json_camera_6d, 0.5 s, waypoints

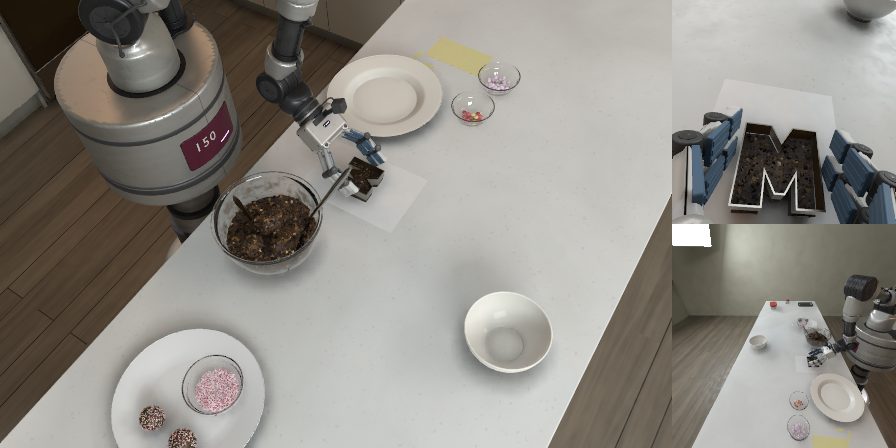R 56 -107 1389, 67 72 18, -62 68 -40, 85. Camera 2027, -8 -57 -82
{"arm": {"position": [0.056, -0.107, 1.389], "rotation": [0.414, -0.156, -0.897, -0.618, 0.675, -0.403], "gripper": 0.085}}

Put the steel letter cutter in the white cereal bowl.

{"arm": {"position": [0.056, -0.107, 1.389], "rotation": [0.414, -0.155, -0.897, -0.618, 0.676, -0.402], "gripper": 0.067}}
